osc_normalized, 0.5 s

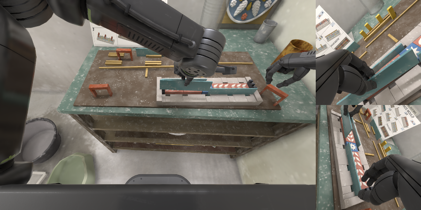R 411 -369 880, 0 0 -100, 71 70 0, 15, tips 13 25 105, 20 53 105, 5 53 105, -8 34 55, -18 33 50. L 440 -98 853, 0 1 -100, -100 0 0, 0, tips 13 -33 104, 20 -44 106, 5 -45 105, -9 -36 47, -18 -35 43. Base. Head 0 56. Camera 123 -3 1183, 56 0 -83, 0 -100 0

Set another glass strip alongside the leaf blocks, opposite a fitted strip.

[0.003, 0.003, 0.000, 0.000, 0.000, 0.000, 0.63, 0.000, 0.000, 0.000, 0.000, 0.000, 0.000, 0.000, 0.000, 0.000, 0.000, 0.000, 0.000, 0.000, 0.000, 0.000, -0.015, -0.016, -0.034, 0.000, 0.000, 0.000, 0.99, 0.000, 0.000, 0.000, 0.000, 0.000, 0.000, 0.000, 0.000, 0.000, 0.000, 0.000, 0.000, 0.000, 0.000, 0.000, 0.000, 0.000, 0.000, 0.000, 0.000]
